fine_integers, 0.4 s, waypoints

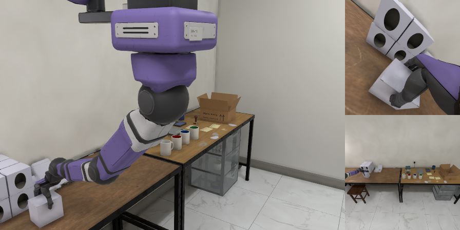R 701 -99 89, 8 -1 -100, 99 -8 8, 82, tips 16 0 122, 21 101 120, 4 94 123, -13 95 119, -28 94 102. Base. Camera -370 530 788, 53 -81 -27, -84 -55 0
70070,-9929,8873,22653,20827,853,8206,1565,28,12241,2127,10101,11987,387,9366,12321,-1257,9452,11935,-2796,9358,10249,0,0,0

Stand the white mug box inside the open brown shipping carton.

69667,-9505,16555,22630,20796,978,6706,1532,1270,12297,2127,9533,12161,388,8797,12323,-1255,9070,11938,-2796,9261,10248,1,0,0
